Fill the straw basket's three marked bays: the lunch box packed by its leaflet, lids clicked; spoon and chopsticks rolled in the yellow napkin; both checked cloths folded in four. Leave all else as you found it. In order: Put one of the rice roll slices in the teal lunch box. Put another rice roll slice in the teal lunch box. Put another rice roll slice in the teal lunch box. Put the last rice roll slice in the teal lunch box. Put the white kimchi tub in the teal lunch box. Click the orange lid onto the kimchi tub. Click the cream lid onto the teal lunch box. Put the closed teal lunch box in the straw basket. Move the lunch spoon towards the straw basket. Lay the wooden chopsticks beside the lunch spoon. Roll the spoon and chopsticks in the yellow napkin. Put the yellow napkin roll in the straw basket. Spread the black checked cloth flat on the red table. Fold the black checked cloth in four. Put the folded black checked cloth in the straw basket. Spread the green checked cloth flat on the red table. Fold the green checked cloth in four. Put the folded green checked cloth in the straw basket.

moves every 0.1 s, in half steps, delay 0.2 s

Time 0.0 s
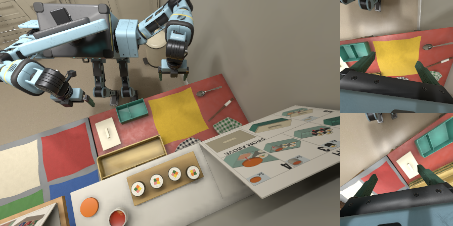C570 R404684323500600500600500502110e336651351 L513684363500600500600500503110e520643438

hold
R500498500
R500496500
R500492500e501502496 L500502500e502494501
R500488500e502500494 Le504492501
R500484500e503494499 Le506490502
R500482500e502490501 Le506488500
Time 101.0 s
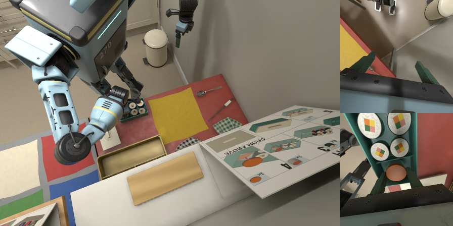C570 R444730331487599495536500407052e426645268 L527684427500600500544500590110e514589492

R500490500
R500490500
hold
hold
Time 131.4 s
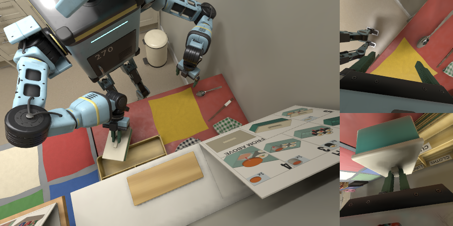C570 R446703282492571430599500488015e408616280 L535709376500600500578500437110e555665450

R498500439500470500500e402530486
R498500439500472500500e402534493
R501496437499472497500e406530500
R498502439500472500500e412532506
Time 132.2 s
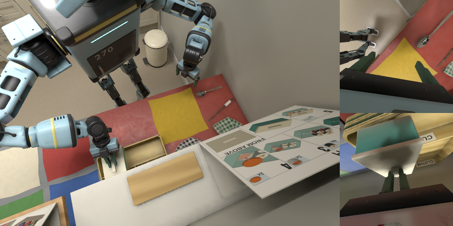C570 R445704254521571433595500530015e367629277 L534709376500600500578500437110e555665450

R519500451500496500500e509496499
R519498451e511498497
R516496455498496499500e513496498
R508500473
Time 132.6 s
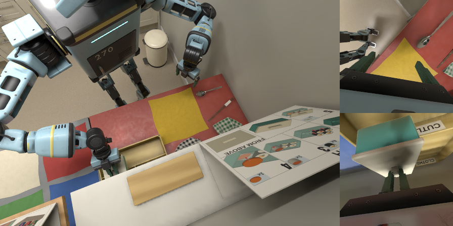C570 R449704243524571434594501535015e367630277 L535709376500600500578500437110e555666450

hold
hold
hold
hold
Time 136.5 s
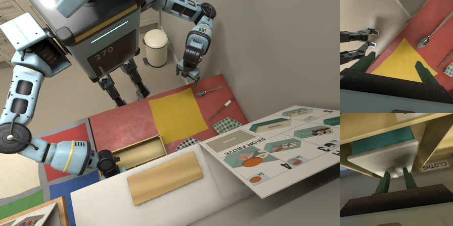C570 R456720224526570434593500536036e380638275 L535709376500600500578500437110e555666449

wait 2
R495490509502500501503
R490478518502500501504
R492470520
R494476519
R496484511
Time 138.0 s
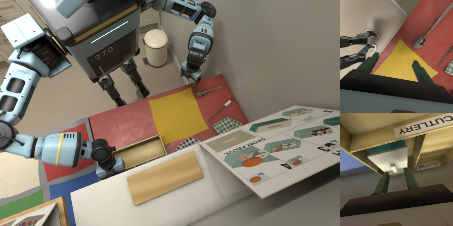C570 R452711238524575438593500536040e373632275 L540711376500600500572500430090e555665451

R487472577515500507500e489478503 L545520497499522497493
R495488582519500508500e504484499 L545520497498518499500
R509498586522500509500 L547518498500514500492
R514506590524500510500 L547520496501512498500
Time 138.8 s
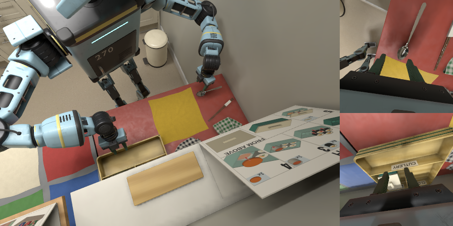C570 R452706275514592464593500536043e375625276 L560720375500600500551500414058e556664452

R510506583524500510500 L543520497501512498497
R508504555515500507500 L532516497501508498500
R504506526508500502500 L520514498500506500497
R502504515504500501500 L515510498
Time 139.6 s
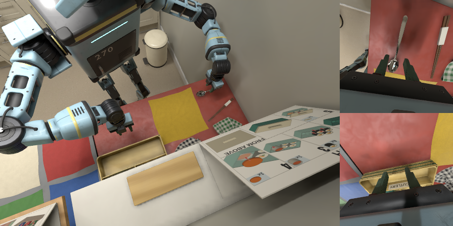C570 R455708297507598483593500536046e387625275 L574727373500600501540501408040e555665448

hold
R500500500
hold
hold
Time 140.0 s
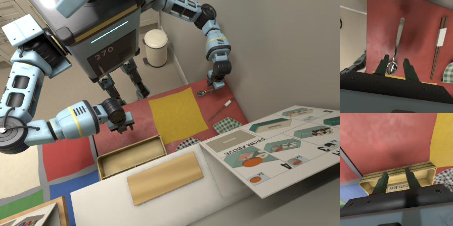C570 R456708299506598484593500536046e389626275 L575728373500600500539500408040e555666447

hold
L497512501500498500496
L495526503500498500492
L495532503500498500500
L496528501500498500500
L497524501
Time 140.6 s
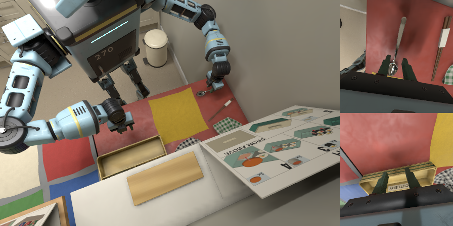C570 R456708299506598484593500536046e389626275 L575731374500600500540500408032e555667448

L500520500500500500496
L500516500
L500514500
L500510500
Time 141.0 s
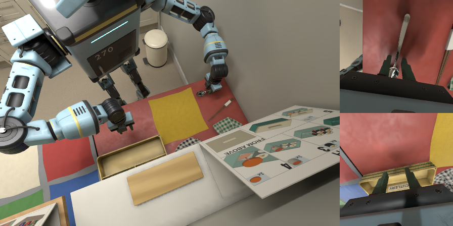C570 R456708299506598484593500536046e389626275 L574737374500600500540500408028e554669447

hold
hold
hold
L500500500500500500494
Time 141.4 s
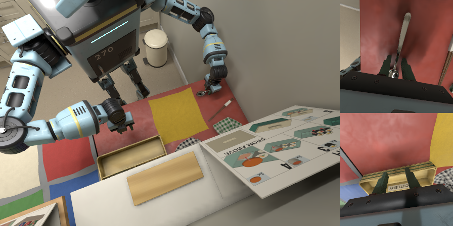C570 R456708299506598484593500536046e389626275 L574739374500600500540500408028e554670447

hold
hold
L500500500500500500494
hold
L500500500500500500494
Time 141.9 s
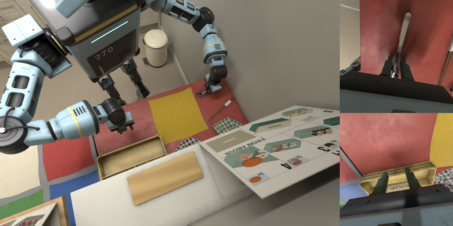C570 R456708299506598484593500536046e389626275 L574739374500600500540500408022e554670447

hold
L500500500500500500497
hold
L500500500500500500497
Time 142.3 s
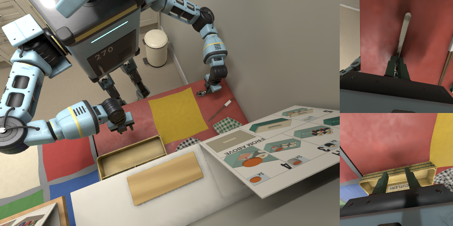C570 R456708299506598484593500536046e389626275 L574739374500600500540500408006e554670447

hold
hold
L500500500500500500504
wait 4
L500494500
L500488500
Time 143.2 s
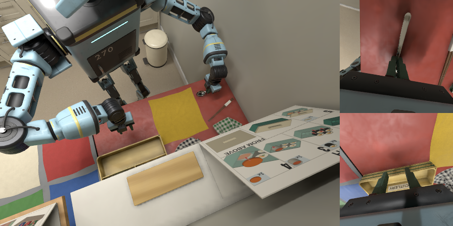C570 R456708299506598484593500536046e389626275 L574739374500600500540500408006e554670447

L500484500
L499484497
L488480492
L474476488
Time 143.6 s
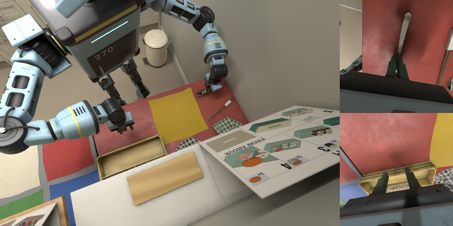C570 R456708299506598484593500536046e389626275 L574736374500600500540500408006e554669447

L469474484
L465476483
L449486474
L429496466
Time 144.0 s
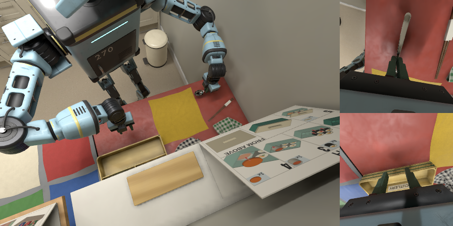C570 R456708299506598484593500536046e389626275 L569731371500600500540500408006e554668447

L419500463499502502500
L419500463499504502500e495512463
L420500461
L422498461500502500500
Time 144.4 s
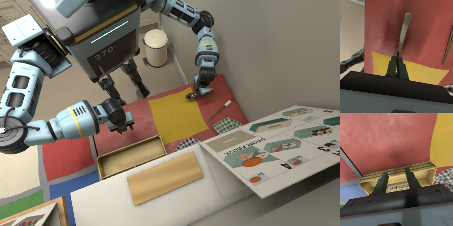C570 R456708299506598484593500536046e389626275 L553730364500600500539500408006e553671442

L422498461502504501500
L422500461
L422500461500502500500
L425500464
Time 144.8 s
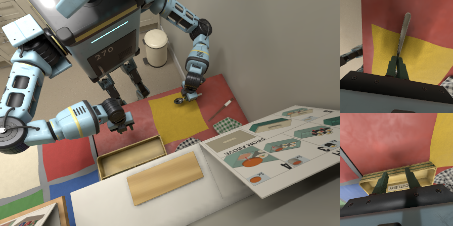C570 R456708299506598484593500536046e389626275 L536730355500600500537500407006e551674432

L441508473
L460518481
R500500500 L469520486499502502500
L473518487
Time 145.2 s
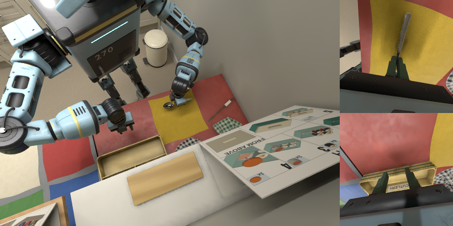C570 R456708299506598484593500536046e389626275 L522731348500600500537500407006e546679422

L483516493
L492514498
L500512500
L502510501
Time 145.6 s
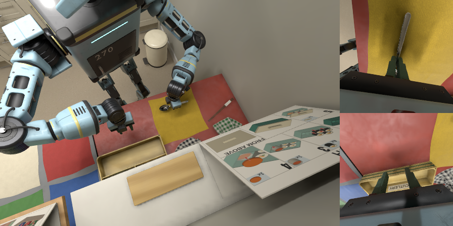C570 R456708299506598484593500536046e388626275 L517735346500600500536500407006e543681418

L500510500
L500510500
hold
hold
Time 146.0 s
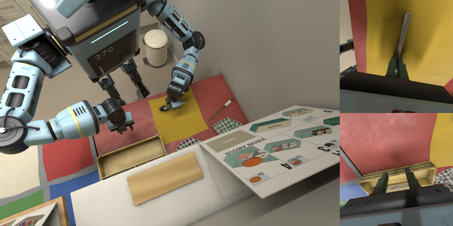C570 R456708299506598484593500536046e388626275 L517738346500600500536500407006e542682419

L500500500
hold
L500500500500498500512
hold
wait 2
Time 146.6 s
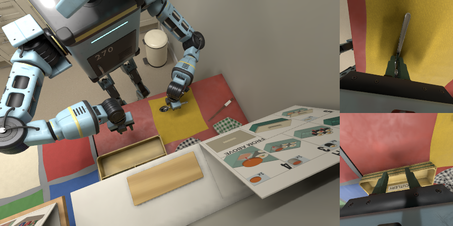C570 R456708299506598484593500536046e388626275 L517738346500600500536500407009e542683419

hold
hold
hold
L502488501500500500503
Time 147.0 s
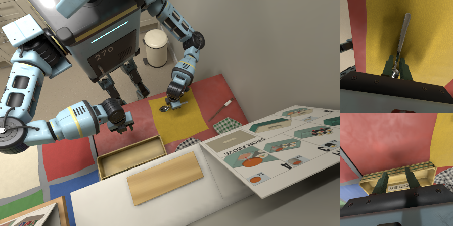C570 R456708299506598484593500536046e388626275 L517738346500600500536500407018e542683419

L504476501500500500504
L504472501
L508472500500500500503
L527472500500498500500
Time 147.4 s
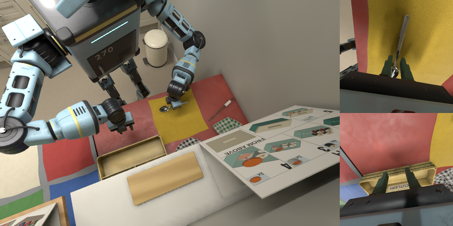C570 R456708299506598484593500536046e388626275 L517735346500600500537500407022e543682419

L546472500500494500503
L557472497500490500500
L561476498500490500500
L568486498501490498500
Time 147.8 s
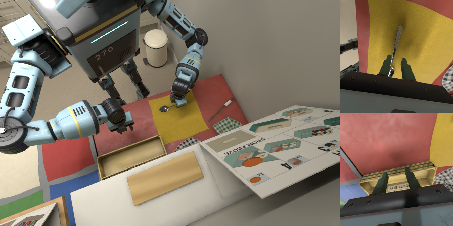C570 R456708299506598484593500536046e388626275 L523729346500600500539500408028e545678420

L576498496501488498500
L583504496500486500500
L583506496500486500503
L583506496500488500500
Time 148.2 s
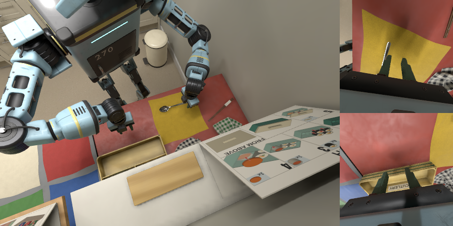C570 R456708299506598484593500536046e388626275 L540726345500600500547500412028e548674422

L583504496500488500500
L580504498501486498500
L581504496499486497500
L583504496499486497500
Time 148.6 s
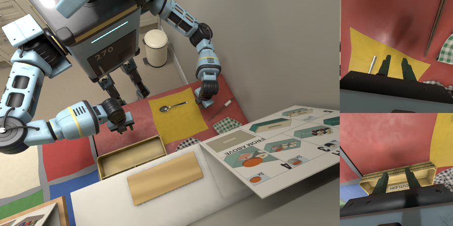C570 R456708299506598484593500536046e388626275 L558727345499600500556501417031e550672421

L583504496500488500503
L583504496500488500500
L578504497501488498500
L557506497499492497500
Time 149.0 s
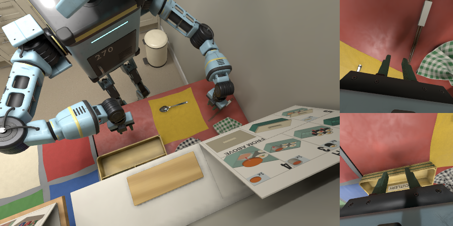C570 R456708299506598484593500536046e388626275 L577728344499600500564501423034e550669417

L537508497
L526510498501500498500
L525508495
L526508496
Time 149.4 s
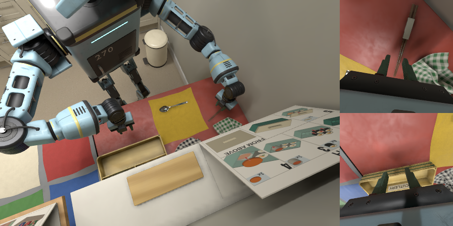C570 R456708299506598484593500536046e388626275 L588730343499600500568500426034e549665410

L524508497
L515504498
hold
hold
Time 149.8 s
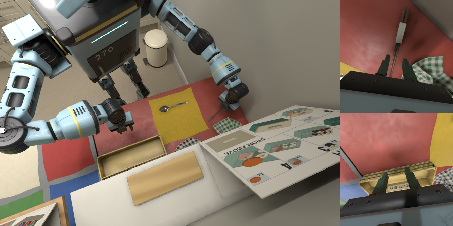C570 R456708299506598484593500536046e388626275 L593731343499600500568500426034e546663403

hold
L499510502
L497518503500500500496
L497522503
L497520501
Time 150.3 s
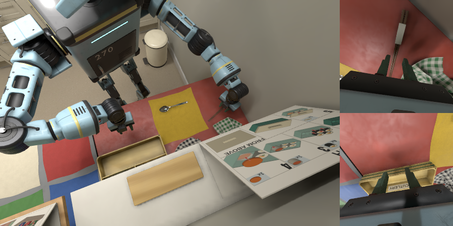C570 R456708299506598484593500536046e388626275 L593733343500600500568500426033e546663402

L497516501
L499514502
L502514501
L500514500
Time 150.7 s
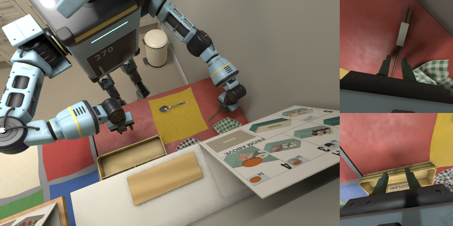C570 R456708299506598484593500536046e388626275 L592737343500600500568500426030e545665402

hold
L500502500
hold
hold
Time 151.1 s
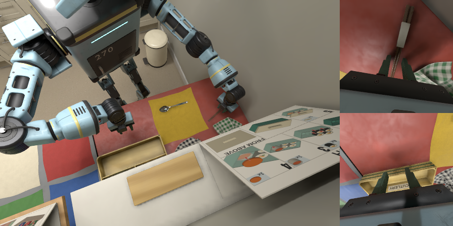C570 R456708299506598484593500536046e388626275 L592739344500600500568500426030e544665400

L500500500500500500494
hold
L500500500500500500494
L500500500500500500494
hold
L500500500500500500494
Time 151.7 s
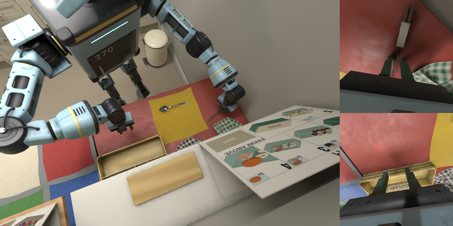C570 R456708299506598484593500536046e388626275 L592739343500600500568500426023e544665400

hold
L500500500500500500496
hold
L500500500500500500496
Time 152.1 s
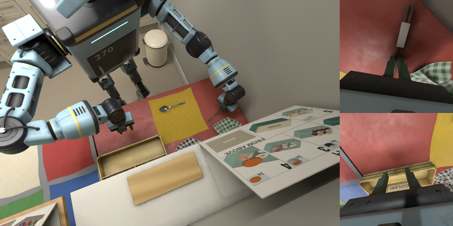C570 R456708299506598484593500536046e388626275 L592739343500600500568500426012e544665400

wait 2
L500494500
L500488500
L500486500
L497486501
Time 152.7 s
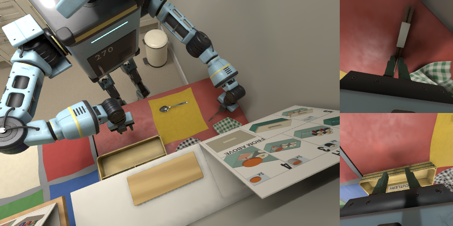C570 R456708299506598484593500536046e388626275 L592738343500600500568500426011e544665400

L480480502500502500500
L463472505500506500500e525508556
L454468507500508500500e523504555
L450470507499508502500
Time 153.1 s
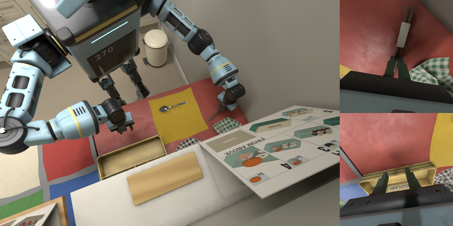C570 R456708299506598484593500536046e388626275 L590734344500600500567500425011e546666405

L436484505501512503500
L424494502501516503500
L416500499499516502500
L416500499499516502500
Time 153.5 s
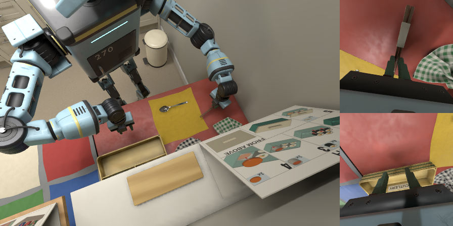C570 R456708299506598484593500536046e388626275 L579729345500600500562500421011e550667416

L416500499500516500500
L419500498500516500500
L418500500501516503500
L416500499501516503500
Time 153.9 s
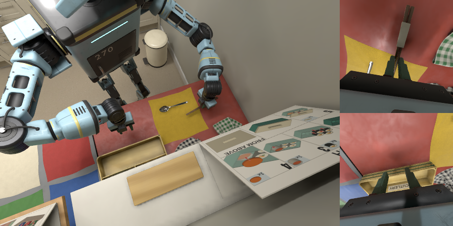C570 R456708299506598484593500536046e388626275 L559729345501600500550499413011e550671421

L416500499500516500500
L417498497500516500500
L416500499499516502500e491508487
L421502499499516502500
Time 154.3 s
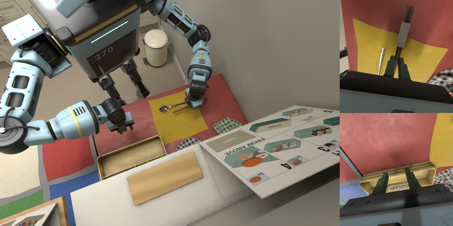C570 R456708299506598484593500536046e388626275 L541729344501600500539499408011e548675422

L438506498
L455512497502502501500
L466516496
L470514497
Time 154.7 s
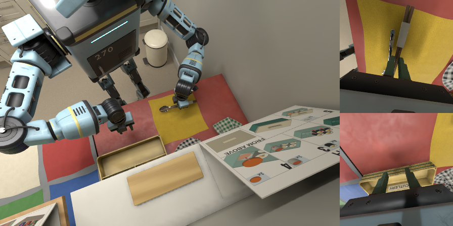C570 R456708299506598484593500536046e388626275 L525730344500600500531500405011e546677419

L480512498
L494510500
L500510500
L502510501
